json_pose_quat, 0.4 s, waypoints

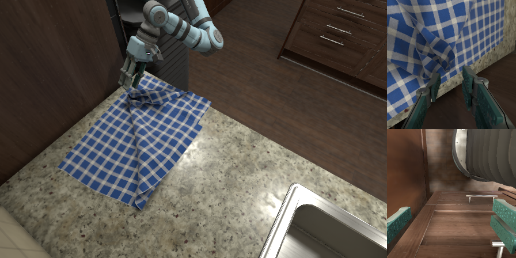R 223 -253 737, 0 0 -100, 0 100 0, 120. L 427 310 986, 60 -10 -80, 79 -14 60, 36. Camera 747 768 1527, -46 -28 -85, -57 82 3
{"right": {"position": [0.223, -0.253, 0.737], "rotation": [0.000, 0.000, -1.000, 0.000], "gripper": 0.120}, "left": {"position": [0.427, 0.310, 0.986], "rotation": [0.243, 0.726, 0.610, 0.206], "gripper": 0.036}}

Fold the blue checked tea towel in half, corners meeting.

{"left": {"position": [0.420, 0.344, 1.018], "rotation": [0.234, 0.645, 0.714, 0.139]}}
